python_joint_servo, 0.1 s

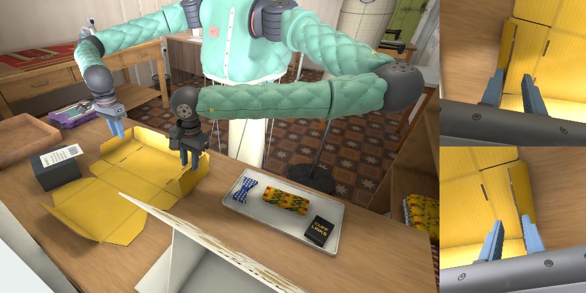R joints 73 33 -83 106 77 -88 62, 725 -27 930, -1 6 -100, 16 -98 -6, 28. L joints 73 62 -84 117 79 -82 65, 671 305 929, 2 -6 -100, 16 -99 6, 28. Torso joints 720. Base. Camera 1024 727 1390, -62 -52 -59, -65 76 0
right.servo_j([1.280, 0.573, -1.447, 1.846, 1.345, -1.541, 1.091])
right.gripper.move(0.028)
left.servo_j([1.278, 1.084, -1.471, 2.050, 1.385, -1.433, 1.129])
left.gripper.move(0.028)
torso.move(0.720)
base.move(0.000, 0.000, 0.000)

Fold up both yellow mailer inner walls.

right.servo_j([1.294, 0.614, -1.443, 1.857, 1.355, -1.560, 1.062])
left.servo_j([1.287, 1.125, -1.464, 2.056, 1.398, -1.464, 1.102])
